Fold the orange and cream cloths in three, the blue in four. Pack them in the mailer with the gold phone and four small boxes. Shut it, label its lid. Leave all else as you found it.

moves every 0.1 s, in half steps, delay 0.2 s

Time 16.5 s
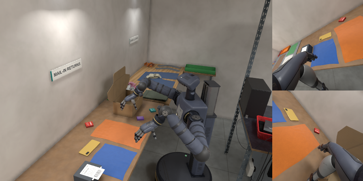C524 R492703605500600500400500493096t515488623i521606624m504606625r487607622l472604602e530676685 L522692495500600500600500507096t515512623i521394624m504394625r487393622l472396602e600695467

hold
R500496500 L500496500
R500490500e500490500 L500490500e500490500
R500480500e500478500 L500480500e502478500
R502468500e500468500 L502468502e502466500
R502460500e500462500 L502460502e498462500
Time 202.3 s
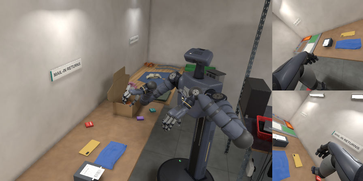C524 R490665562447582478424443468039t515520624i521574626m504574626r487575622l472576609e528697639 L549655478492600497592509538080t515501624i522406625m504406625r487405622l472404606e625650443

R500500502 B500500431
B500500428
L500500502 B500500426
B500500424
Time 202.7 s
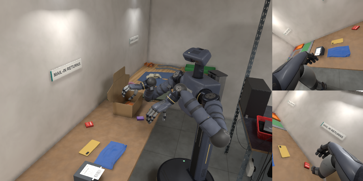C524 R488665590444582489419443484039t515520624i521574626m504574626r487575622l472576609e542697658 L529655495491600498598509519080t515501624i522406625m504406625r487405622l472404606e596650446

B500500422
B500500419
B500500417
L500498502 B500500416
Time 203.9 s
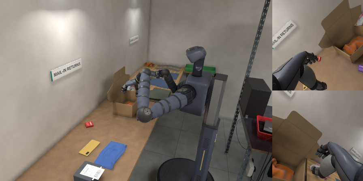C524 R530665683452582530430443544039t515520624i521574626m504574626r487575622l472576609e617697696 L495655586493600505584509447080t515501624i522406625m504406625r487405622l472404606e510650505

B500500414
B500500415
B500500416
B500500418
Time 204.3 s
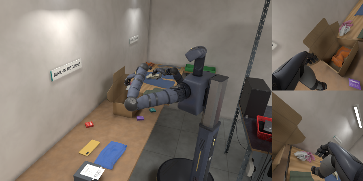C524 R559665705461582542444443560039t515520624i521574626m504574626r487575622l472576609e646697695 L501655620494600507568509427080t515501624i522406625m504406625r487405622l472404606e494650538

B500500420
B500500422
B500500424
B500500426
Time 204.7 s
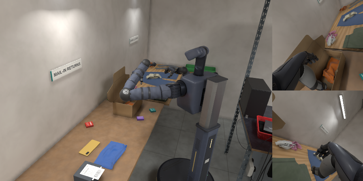C524 R587665716471582549458443571039t515520624i521574626m504574626r487575622l472576609e666697690 L512655647496600508550509414080t515501624i522406625m504406625r487405622l472404606e487650563

B500500429
L500500498 B500500432
B500500436
B500500439
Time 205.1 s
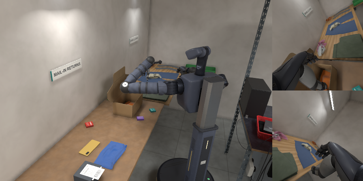C524 R621665722484582555477443579039t515520624i521574626m504574626r487575622l472576609e694697675 L531655673498600509528509404080t515501624i522406625m504406625r487405622l472404606e487650602

B500500442
B500500446
B500500450
B500500454
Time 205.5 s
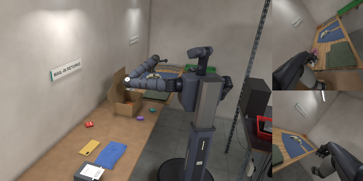C524 R647665721494582557492443582039t515520624i521574626m504574626r487575622l472576609e709697662 L549655689499600509510509401080t515501624i522406625m504406625r487405622l472404606e493650626

R498498500 B500500457
L498500500 B500500461
R498500500 B500500466
B500500471
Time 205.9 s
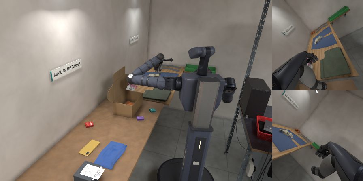C524 R663665717501582557502443582039t515520624i521574626m504574626r487575622l472576609e716697653 L562655698500600509497509400080t515501624i522406625m504406625r487405622l472404606e498650640

B500500475
L498500498 B500500479
B500500484
R498500500 B500500489
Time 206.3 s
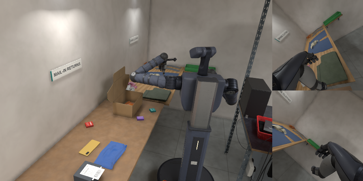C524 R676665713507582557510443581039t515520624i521574626m504574626r487575622l472576609e723697643 L574655704501600509487509401080t515501624i522406625m504406625r487405622l472404606e504650653

B500500493
hold
hold
hold
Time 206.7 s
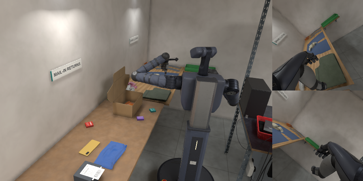C524 R680665712509582556513443581039t515520624i521574626m504574626r487575622l472576609e724697641 L577655705502600509485509402080t515501624i522406625m504406625r487405622l472404606e506650656

L514486504502514498500
L530472507504530494500
L536464511506536492500
L534466511506534492500
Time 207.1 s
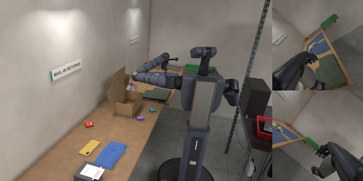C524 R680665712509582556513443581039t515520624i521574626m504574626r487575622l472576609e724697641 L579654706502600509481510402080t515501624i522406625m504406625r487405622l472404606e506650656

L534466509506534492500
L534466509504536494500
L536466511504536494500
L536466511506534492500
